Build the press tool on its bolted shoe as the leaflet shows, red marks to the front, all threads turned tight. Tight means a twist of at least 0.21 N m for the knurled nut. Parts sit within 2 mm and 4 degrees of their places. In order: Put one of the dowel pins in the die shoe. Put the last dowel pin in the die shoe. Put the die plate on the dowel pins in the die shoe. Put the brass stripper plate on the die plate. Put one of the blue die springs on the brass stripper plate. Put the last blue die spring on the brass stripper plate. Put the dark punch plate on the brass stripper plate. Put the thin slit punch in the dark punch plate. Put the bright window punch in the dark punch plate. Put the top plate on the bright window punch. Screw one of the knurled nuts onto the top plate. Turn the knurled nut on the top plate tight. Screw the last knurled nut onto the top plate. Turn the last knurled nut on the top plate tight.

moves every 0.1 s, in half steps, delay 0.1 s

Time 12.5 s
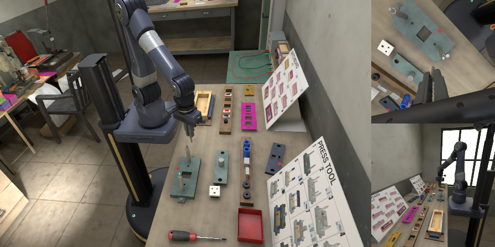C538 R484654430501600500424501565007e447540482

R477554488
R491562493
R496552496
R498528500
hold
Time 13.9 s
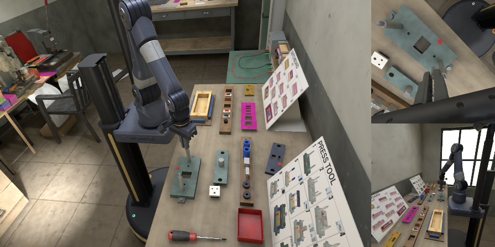C538 R481667428500600499424501565007e452542472

R496524502
R494548503
R496562500498500502500
R496566500
R498562500
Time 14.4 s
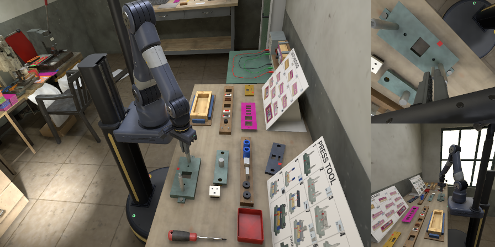C538 R480678429499600499424500565007e459546462

R500548500
R500526500
hold
hold
hold
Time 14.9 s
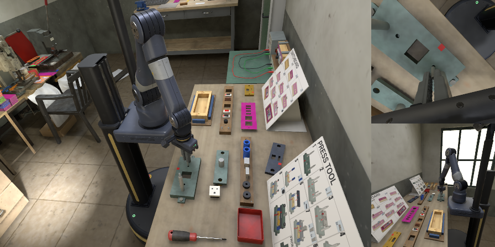C538 R480686428499600499424501565007e463550456

R498500502
R500504502
R500508502
R500508500
R500508500
R500510500
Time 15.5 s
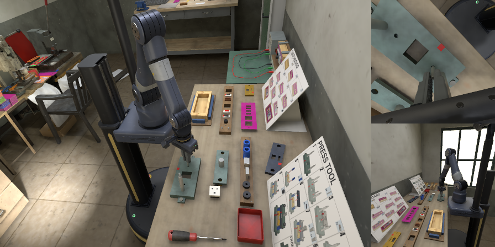C538 R480688429499600499424500565007e465551454

R500510500
R500508500
R500508500
R500510500
R498508502
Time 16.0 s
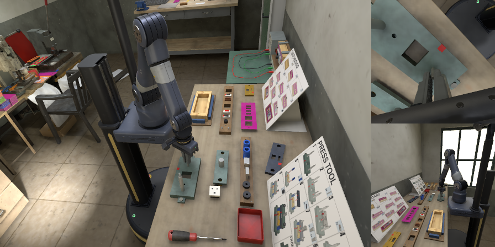C538 R481691429499600499424500565007e466553452

R498504502
hold
hold
R500500500500500500500
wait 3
R500500500500500500511
hold
